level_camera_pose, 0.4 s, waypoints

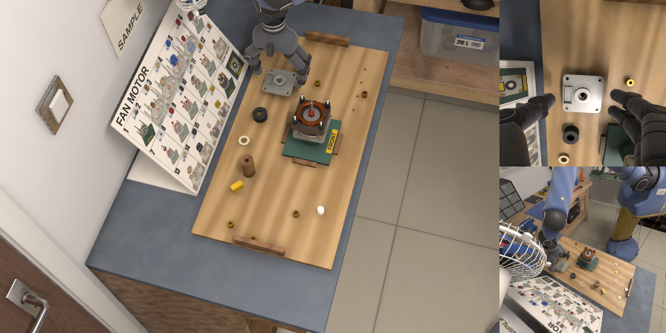R -49 1260 988, 0 100 -1, 95 -1 -31, 89, tips 0 -57 176, 15 55 178, -15 55 178. Base. Camera 1330, -9 87 49, 100 10 0
R488815497500600499595499469089t500500500i500500500m500500500 B500500500

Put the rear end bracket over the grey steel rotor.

R488823497500600500595500469090
